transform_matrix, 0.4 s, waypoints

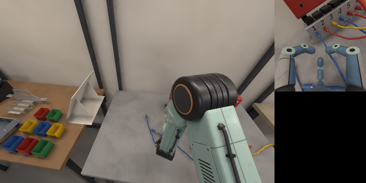R 501 64 940, 89 -24 -39, -46 -48 -74, 30, tips 0 -23 133, 20 12 133, -20 12 133. Base. Camera 53 222 1565, 75 11 -66, 14 -99 0
matrix: 0.010 -0.460 0.888 0.501 -0.841 -0.484 -0.242 0.064 0.541 -0.744 -0.392 0.940; gripper: 0.030; thumb: 0.000 -0.023 0.133; index: 0.020 0.012 0.133; middle: -0.020 0.012 0.133
base: 0.000 0.000 0.000

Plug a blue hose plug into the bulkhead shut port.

matrix: -0.040 -0.477 0.878 0.500 -0.872 -0.412 -0.264 0.070 0.487 -0.776 -0.400 0.945; gripper: 0.024; thumb: 0.000 -0.020 0.131; index: 0.017 0.010 0.131; middle: -0.016 0.009 0.131
